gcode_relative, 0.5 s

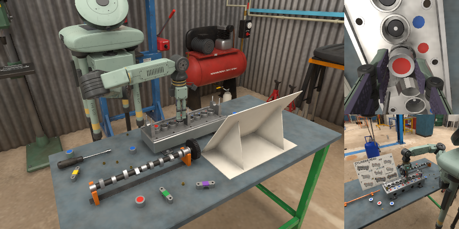R 543 188 136, 0 0 -100, -97 24 0, 34. Base. Camera 1382 -326 652, -77 43 -47, 50 86 -3

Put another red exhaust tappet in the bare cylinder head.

G91 G1 X-0.9 Y0.8 Z-5.6 A0.0 B0.0 C0.0 S29.6
